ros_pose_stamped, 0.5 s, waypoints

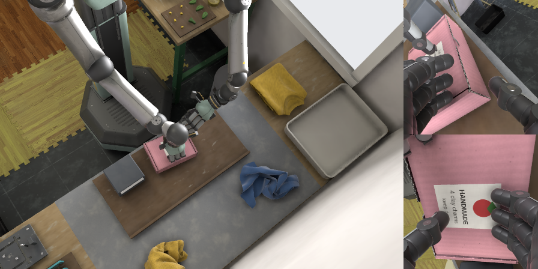R 547 -117 79, -13 3 -99, 97 -22 -14, 46, tips 0 -33 145, 23 30 146, 0 30 146, -23 31 146. L 495 -11 64, -15 -86 -49, -61 46 -64, 39, tips 0 29 145, 23 -27 147, 0 -27 147, -23 -27 146. Base. Camera 878 -431 1484, -20 30 -93, 64 76 11
right_pose: {position: {x: 0.5473, y: -0.1166, z: 0.0791}, orientation: {x: -0.781, y: -0.621, z: 0.043, w: 0.053}}
right_gripper: {position: 0.0456}
right_thumb: {thumb_x: 0.0000, thumb_y: -0.0331, thumb_z: 0.1450}
right_index: {index_x: 0.0230, index_y: 0.0298, index_z: 0.1461}
right_middle: {middle_x: 0.0000, middle_y: 0.0302, middle_z: 0.1461}
right_ring: {ring_x: -0.0230, ring_y: 0.0305, ring_z: 0.1461}
left_pose: {position: {x: 0.4951, y: -0.0111, z: 0.0644}, orientation: {x: 0.248, y: -0.825, z: 0.455, w: 0.225}}
left_gripper: {position: 0.0387}
left_thumb: {thumb_x: 0.0000, thumb_y: 0.0292, thumb_z: 0.1448}
left_index: {index_x: 0.0230, index_y: -0.0268, index_z: 0.1469}
left_middle: {middle_x: 0.0000, middle_y: -0.0272, middle_z: 0.1466}
left_ring: {ring_x: -0.0230, ring_y: -0.0269, ring_z: 0.1465}
base: {forward: 0.0000, left: 0.0000, turn_left: 0.000}

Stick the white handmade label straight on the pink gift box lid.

right_pose: {position: {x: 0.5412, y: -0.1046, z: 0.0754}, orientation: {x: -0.780, y: -0.621, z: 0.045, w: 0.055}}
right_gripper: {position: 0.0476}
right_thumb: {thumb_x: 0.0000, thumb_y: -0.0330, thumb_z: 0.1443}
right_index: {index_x: 0.0230, index_y: 0.0311, index_z: 0.1465}
right_middle: {middle_x: 0.0000, middle_y: 0.0322, middle_z: 0.1471}
right_ring: {ring_x: -0.0230, ring_y: 0.0323, ring_z: 0.1468}
left_pose: {position: {x: 0.4924, y: -0.0085, z: 0.0570}, orientation: {x: 0.257, y: -0.826, z: 0.445, w: 0.232}}
left_gripper: {position: 0.0383}
left_thumb: {thumb_x: 0.0000, thumb_y: 0.0285, thumb_z: 0.1440}
left_index: {index_x: 0.0230, index_y: -0.0263, index_z: 0.1471}
left_middle: {middle_x: 0.0000, middle_y: -0.0269, middle_z: 0.1466}
left_ring: {ring_x: -0.0230, ring_y: -0.0099, ring_z: 0.1416}
base: {forward: 0.0000, left: 0.0001, turn_left: 0.000}
